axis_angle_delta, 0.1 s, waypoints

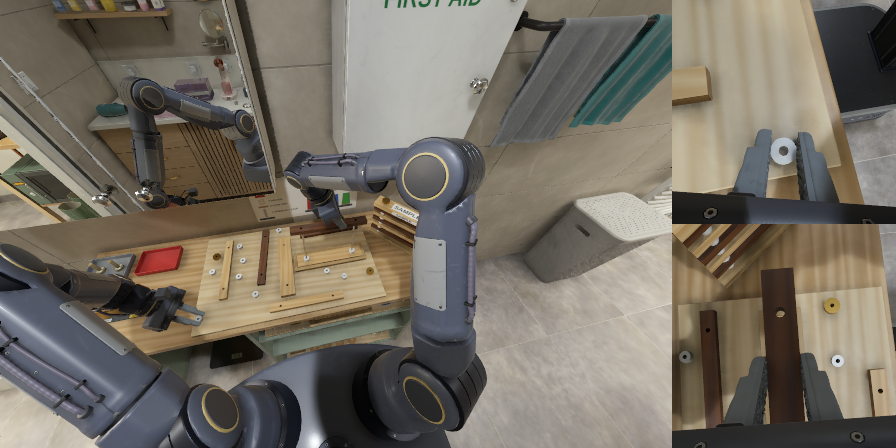R 490 -122 221, 0 -43 -90, -100 0 0, 25. L 355 356 29, -14 -56 -82, -97 25 0, 19. Base. Camera 49 -14 742, 63 -13 -76, -20 -98 0

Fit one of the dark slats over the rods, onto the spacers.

right position: 0.7 0.0 -0.1; rotation: 0.03 -0.81 -0.59 0.5; gripper: 1.7
left position: 0.0 -0.1 0.0; rotation: 0.10 -0.18 -0.98 0.5; gripper: 1.1
base: 0.0 -0.1 0.0
